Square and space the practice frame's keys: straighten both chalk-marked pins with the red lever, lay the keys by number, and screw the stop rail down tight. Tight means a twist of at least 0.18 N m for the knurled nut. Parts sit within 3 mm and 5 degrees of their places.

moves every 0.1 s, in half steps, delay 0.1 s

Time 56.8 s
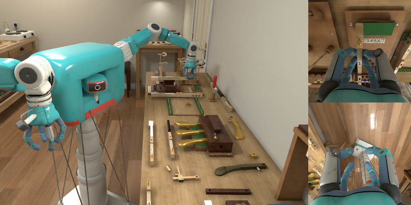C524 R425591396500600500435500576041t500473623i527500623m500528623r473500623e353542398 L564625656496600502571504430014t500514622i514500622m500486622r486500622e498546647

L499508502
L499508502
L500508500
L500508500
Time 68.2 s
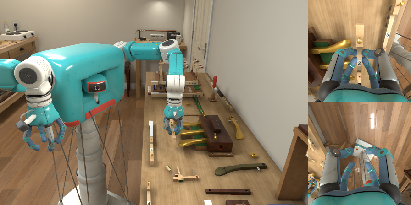C524 R426591396500600500435500576041t500473623i527500623m500528623r473500623e353542398 L522622471500600499430499429015t500514621i514500621m500486621r486500621e520554541

L524454611e538454607
L526478622e535470617
L526488625502498501500
L528492626503492500500
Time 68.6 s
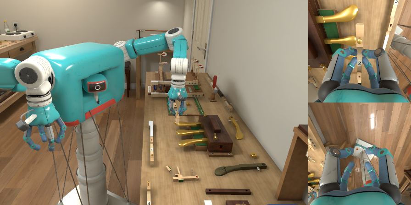C524 R426591396500600500435500576041t500473623i527500623m500528623r473500623e353541398 L528613499500600499430499428015t500514621i514500621m500486621r486500621e529542570

L528494626503486500500
L528494626502478501500
L528492626500470500500e484488620
L528492626500466500500e473488619
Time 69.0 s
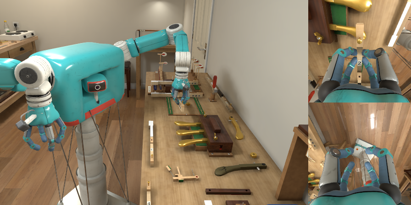C524 R426591396500600500435500576041t500473623i527500623m500528623r473500623e353542398 L534613523500600499440499420015t500514621i514500621m500486621r486500621e530540590

L526492625500464500500e465496612
L526492625502460501500e459502607
L528492626502456501500e451504601
L528492626503456500500e444506596
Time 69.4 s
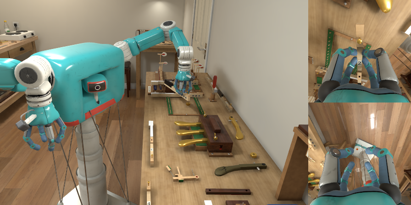C524 R426591396500600500435500576041t500473623i527500623m500528623r473500623e353542398 L541611554500600499471499404015t500514621i514500621m500486621r486500621e519539622

L528492626503454500500e441510588
L528492626500454500500e436508577
L528492626500454500500e435512569
L526492625502454501500e440516560
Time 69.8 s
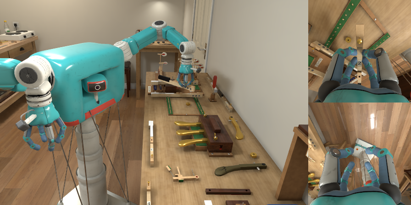C524 R426591396500600500435500576041t500473623i527500623m500528623r473500623e353542398 L547610579500600499501499400015t500514621i514500621m500486621r486500621e509541636

L526494625502452501500
L529492625500454500500
L529492625501456498500
L526492625503460500500
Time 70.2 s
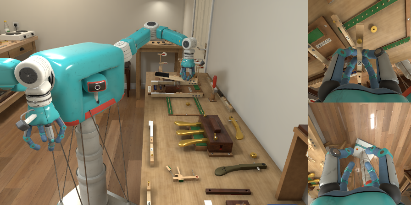C524 R425591396500600500435500576041t500473623i527500623m500528623r473500623e353542398 L553609607500600499536499407015t500514621i514500621m500486621r486500621e496544648

L526492625502462501500
L529492625500464500500
L527496624500468500500
L524510611502474501500
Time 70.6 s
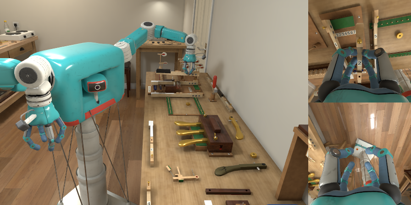C524 R425591396500600500435500576041t500473623i527500623m500528623r473500623e353542398 L560608638500600500564500423015t500514621i514500621m500486621r486500621e490544652

L521524593502480501500
L514538562501488498500
L507546533
L501540511
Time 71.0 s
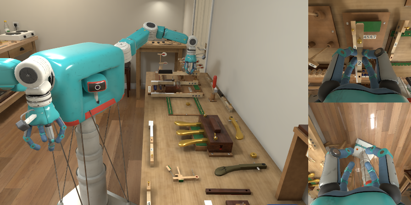C524 R426591397500600500435500576041t500473623i527500623m500528623r473500623e353542398 L564615652500600500571500430015t500514621i514500621m500486621r486500621e492545650

L500528503
L500512500
Lt500483490i473500479r528500479
L498498499500498500500
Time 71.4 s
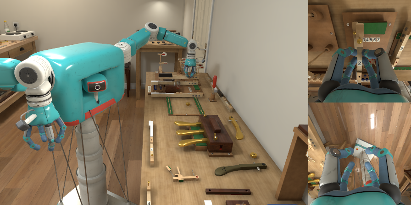C524 R426591396500600500435500576041t500473623i527500623m500528623r473500623e353542398 L564621653500600500571500430015t500514621i514500621m500486621r486500621e494546650

hold
hold
hold
L500500500
L501506498502500501500
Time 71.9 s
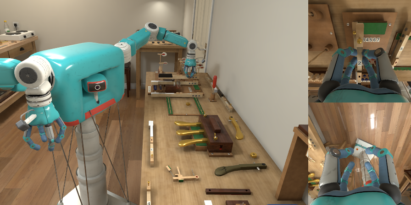C524 R425591396500600500435500576041t500473623i527500623m500528623r473500623e353542398 L564621653500600500572500430015t500514621i514500621m500486621r486500621e494546650

L498508499
L498508499
L497508500
L498510499
